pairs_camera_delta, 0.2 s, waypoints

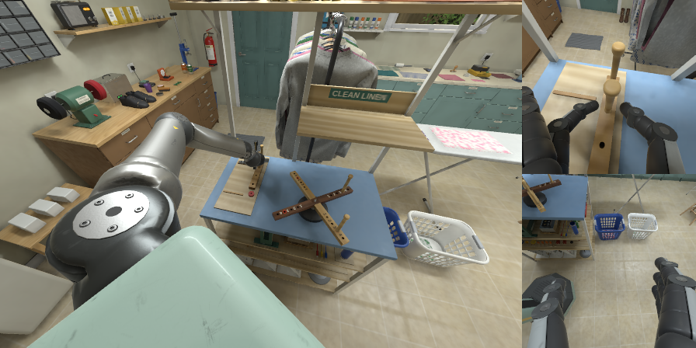R 597 498 119, 22 5 97, 97 7 -23, 126, tips 0 -75 145, 23 74 147, 0 74 147, -23 74 147. L -15 -83 1007, 10 -6 99, 99 10 -9, 30, tips 0 25 145, 23 -103 129, 0 -23 147, -23 -102 129. Base. Head 42 46. Camera 1614, 0 -70 -72

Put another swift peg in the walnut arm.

R: position x=+0 y=+0 z=+0 rotation rx=+0.1 ry=+0.0 rz=+0.0 | L: position x=+2 y=-4 z=+11 rotation rx=+0.3 ry=+0.0 rz=+0.1 grip=+1 thumb thumb_x=+0 thumb_y=+0 thumb_z=+0 index index_x=+0 index_y=+0 index_z=+0 middle middle_x=+0 middle_y=+0 middle_z=+0 ring ring_x=+0 ring_y=+0 ring_z=+0 | base forward=+0 left=+0 turn_left=+0.0 | head pan=-0.1 tilt=+0.0
